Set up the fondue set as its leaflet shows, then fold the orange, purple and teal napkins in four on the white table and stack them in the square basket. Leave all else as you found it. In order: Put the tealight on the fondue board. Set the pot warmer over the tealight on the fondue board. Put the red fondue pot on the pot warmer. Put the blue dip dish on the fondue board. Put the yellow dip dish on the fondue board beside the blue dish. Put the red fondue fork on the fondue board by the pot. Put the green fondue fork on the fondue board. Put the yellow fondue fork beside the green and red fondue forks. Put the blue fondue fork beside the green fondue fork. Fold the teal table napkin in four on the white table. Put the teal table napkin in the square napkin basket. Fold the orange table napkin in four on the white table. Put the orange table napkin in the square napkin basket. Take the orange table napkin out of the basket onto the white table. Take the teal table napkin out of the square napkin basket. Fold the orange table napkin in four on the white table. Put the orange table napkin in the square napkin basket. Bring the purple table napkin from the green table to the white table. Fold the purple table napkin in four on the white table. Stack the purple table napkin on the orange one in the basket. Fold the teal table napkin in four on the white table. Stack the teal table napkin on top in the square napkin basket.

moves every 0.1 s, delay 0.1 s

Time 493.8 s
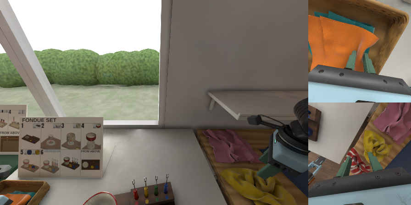C528 R587582294500600510570493571050e644539238 L366637280509600500600491499021e355552209 E500529

L496501500
L496501500500500500494
L495500500500500500494
L496500500500500500495
L498501500500500500495
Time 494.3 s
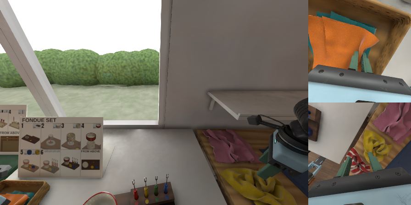C528 R587582294500600510570493571050e644539238 L363637279509600500600491500010e355552209 E500529

L499501500500500500495
hold
hold
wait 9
L499495500500500501500
L498489500500500503500
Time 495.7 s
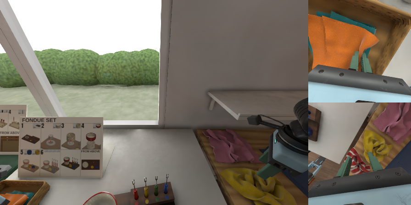C528 R587582294500600510570493571050e644539238 L363637279509600500600491500009e355552209 E500529

L497483501500500504500
L496480501500500504500
L494479501500500505500
L494479500500500504500
L493479500
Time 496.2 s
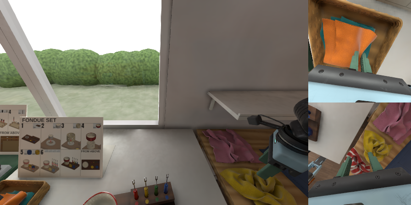C528 R587582294500600510570493571050e644539238 L361627280501600500600499500009e355552206 E500529

L492480500499500501500
L492480500e501503496
L491481500
L489481500
L489482500
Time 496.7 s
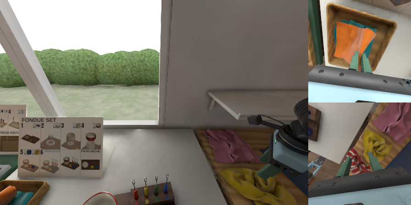C528 R587582294500600510570493571050e644539238 L356616279500600500600500500009e355552203 E500529

L492487501
L494491501
hold
L499499500
hold
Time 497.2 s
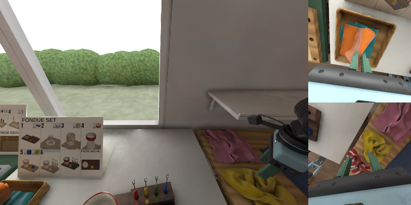C528 R587582294500600510570493571050e644539238 L353611279500600500600500500009e355552203 E500529

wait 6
L497495500
L493490500
L489485500
L487483500
L486482500
